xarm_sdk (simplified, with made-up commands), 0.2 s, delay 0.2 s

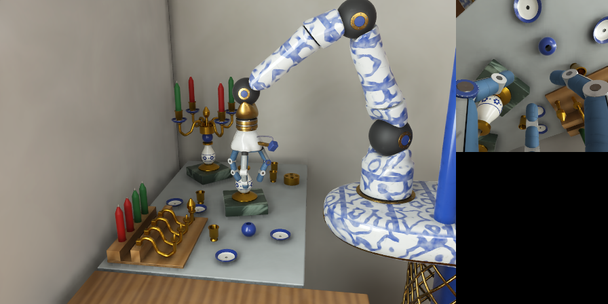R 446 74 954, 0 0 -100, 87 50 0, 54, tips 0 -35 147, 30 18 147, -31 18 146. Base. Camera 258 1178 1395, 21 -93 -30, -98 -21 -3
arm.set_servo_cartesian([446.0, 74.3, 953.7, -179.9, 0.0, 119.7])
arm.set_gripper_position(325)
arm.move_thumb(0.0, -34.9, 146.7)
arm.move_index(30.2, 17.7, 146.8)
arm.move_middle(-30.7, 17.7, 146.5)
base.move(0.0, 0.0, 0.0)

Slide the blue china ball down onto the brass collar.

arm.set_servo_cartesian([435.5, 115.6, 877.1, -180.4, -0.5, 133.6])
arm.set_gripper_position(328)
arm.move_thumb(0.0, -35.2, 146.7)
arm.move_index(29.7, 17.1, 146.7)
arm.move_middle(-31.2, 17.8, 146.5)
base.move(0.0, 0.1, 0.0)
